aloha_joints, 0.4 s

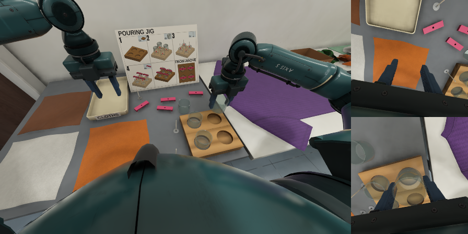R joints 74 60 -68 118 -93 101 -124, 397 -256 109, 0 0 -100, 0 -100 0, 59. L joints 108 37 -96 100 104 -92 62, 453 144 187, 0 0 -100, 0 -100 0, 51. Torso joints 305. Base. Head -12 52. Camera 103 -15 447, 61 -12 -78, -20 -98 0
[1.877, 0.652, -1.668, 1.750, 1.821, -1.614, 1.090, 0.47, 1.290, 1.051, -1.180, 2.061, -1.625, 1.765, -2.164, 0.54, 0.305, 0.000, 0.000, 0.000, -0.201, 0.900]

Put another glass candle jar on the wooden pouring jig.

[1.877, 0.652, -1.668, 1.750, 1.821, -1.614, 1.091, 0.47, 1.240, 1.203, -1.150, 2.346, -1.571, 1.734, -2.023, 0.49, 0.306, 0.000, 0.000, 0.000, -0.199, 0.899]
